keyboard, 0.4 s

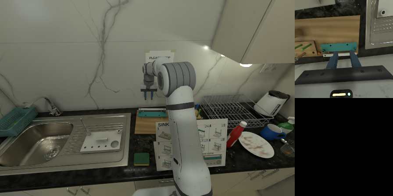R 9 498 654, -1 100 0, -100 -1 -3, 34. Base. Camera 1634, 0 61 80, 100 0 0

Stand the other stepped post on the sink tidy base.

> d91 r3 w29
